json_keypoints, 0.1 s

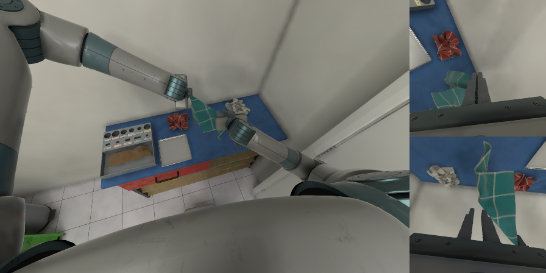R 586 -200 1046, 84 1 -54, 1 100 2, 19. L 685 -43 1102, 66 -17 -74, 72 -14 68, 2. Base. Head -12 58. Camera 123 -16 1610, 51 -11 -85, -21 -98 0
{"right": {"points": [484.5, -200.7, 1110.9, 585.4, -219.8, 1045.7, 585.6, -180.4, 1046.5]}, "left": {"points": [606.0, -22.7, 1190.7, 692.6, -44.7, 1109.8, 676.7, -41.6, 1095.0]}, "base": [0.0, 0.0, 0.000], "head": [-0.210, 1.014]}

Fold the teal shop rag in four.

{"right": {"points": [475.2, -201.6, 1108.8, 577.2, -225.9, 1045.4, 577.5, -176.4, 1046.1]}, "left": {"points": [602.0, -22.0, 1194.3, 691.3, -45.1, 1117.0, 678.5, -39.0, 1102.9]}, "base": [-0.1, 0.0, 0.000]}
